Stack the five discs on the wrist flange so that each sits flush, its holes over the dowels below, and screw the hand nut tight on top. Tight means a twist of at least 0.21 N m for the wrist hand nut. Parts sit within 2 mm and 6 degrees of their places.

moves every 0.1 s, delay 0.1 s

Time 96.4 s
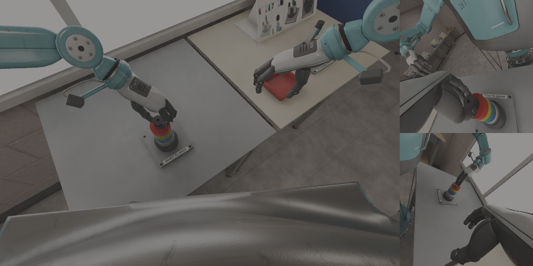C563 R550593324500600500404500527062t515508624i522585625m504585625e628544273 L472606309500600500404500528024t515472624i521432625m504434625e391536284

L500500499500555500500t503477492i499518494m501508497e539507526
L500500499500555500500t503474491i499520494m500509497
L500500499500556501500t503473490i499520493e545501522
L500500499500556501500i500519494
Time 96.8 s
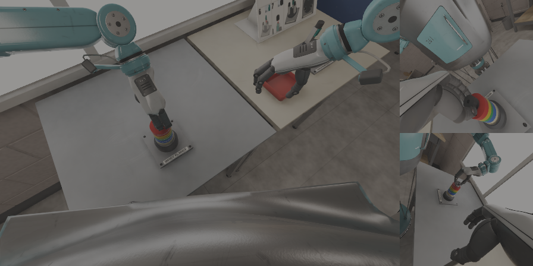C563 R550594324500600500404500527062t515508624i522585625m504585625e628544273 L472606309501600500460500591023t515472624i521433625m504435625e411540297

L500500499500555501500t503474491i500518494e541496514
L499500499500555501500
L499500499501555500500t502476492i499516495m501506498e530492507
L499500499501552500500t501485496i499510497m500504498
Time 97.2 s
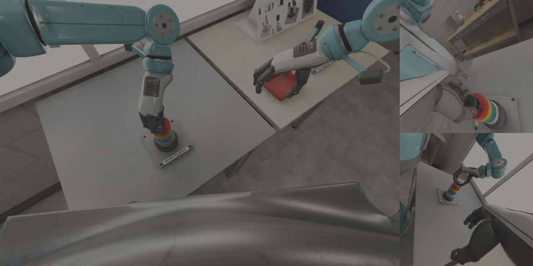C563 R550594324500600500404500527062t515508624i522585625m504585625e627544273 L472606309500600499538501593023t515473624i522433625m504435625e426539301

L499500499501544501500t500497500i500502500m500501500
L499500499501532501500t500501500i500499500m500499500
L499500500500516500500t500501500i500498500m500498500
L499500500500505500500t500501500i500498500m500498500
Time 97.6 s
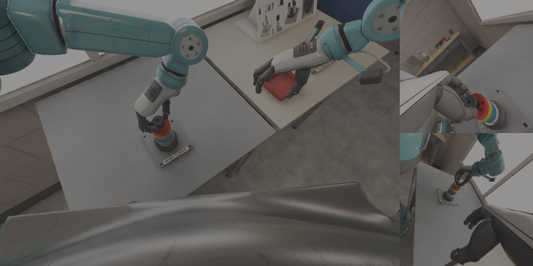C563 R550593324500600500404500527062t515508624i522585625m504585625e628544273 L472606309500600500581500558027t516475625i522432626m504434625e431537302

Lt500501500i500497500m500497500
Lt500502499m500497500
L500500500500499500500i500499500e501497500
L500500500500489500500e499499500
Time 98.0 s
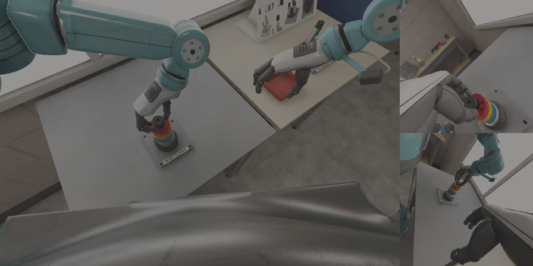C563 R550593324500600500404500527062t515508624i522585625m504585625e628544273 L472606309500600500582500557032t515477624i522429626m504431625e431537302

L500500500500475500500m500499500
L500501501500461500500m500499500
L500501501500451500500e479506496
L500500500500446500500t500500501
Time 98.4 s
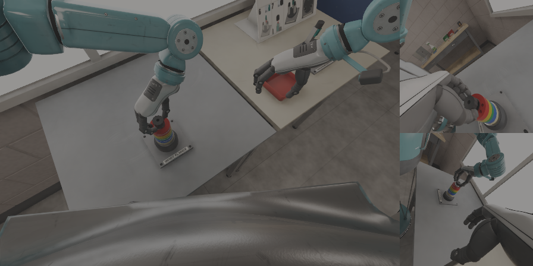C563 R550593324500600500404500527062t515508624i522585625m504585625e628544273 L472606309500600500552500585033t515478624i522429626m504430625e426539301

L499500500500445500500i499500500e464503490
L499500500500445500500
L499500501500445500500t500499500e458500484
L500500500500445500500
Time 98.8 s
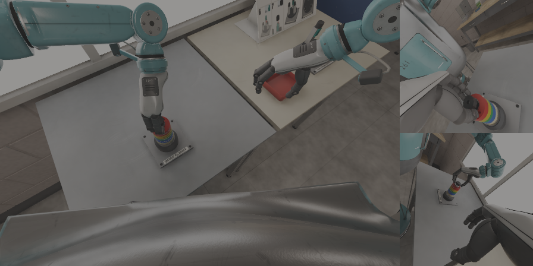C563 R550594324500600500404500527062t515508624i522585625m504585625e628544273 L472606309499600500475500597033t515478625i521429626m504430625e411540297

L500499500500445499500e457496477
L499499500500445499500
L499500500501445500500t500498500i500502500m501502500e461488472
L500500499501452499500t500494500i500506500m501505500
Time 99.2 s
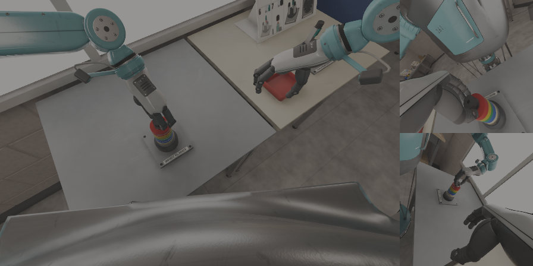C563 R550594324500600500404500527062t515508624i522585625m504585625e628544273 L472606309499600499413499549033t515477625i521429626m504430625e394538287

L500499499500462499500i500501500m500505500e480483482
L500499499500477499500t500495500m500505500
L500500500500493499500t501492498i500507498m500503499
L500501500500511500500t502481494i500516496m500505497
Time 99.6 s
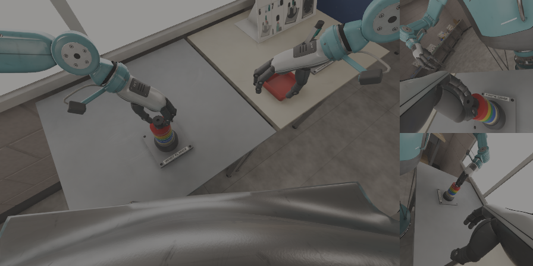C563 R550594324500600500404500527062t515508624i522585625m504585625e628544273 L472606309500600500400500505027t515474625i521430626m504433626e389533282

L500500500500525500500t503476492i499518495m500507497
L500500500500539500500t502478492e519514517
L500500500500549500500t501481494i499515496
L501500500500554500500t501481494i500516496e538509527
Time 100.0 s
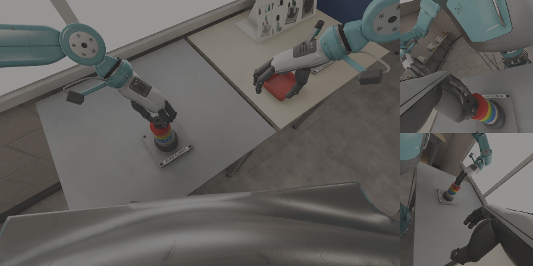C563 R550594324500600500404500527062t515508624i522585625m504585625e628544273 L472606309500600500411500545023t516471624i521432625m504434625e396539288

L501500499500555500500t502478493i500518495m501508498
L501500499501555500500t502476491i499518494m501508497e543502523
L501500499501555500500
L500500499501556501500t502477492i498516495m500506497e542497516
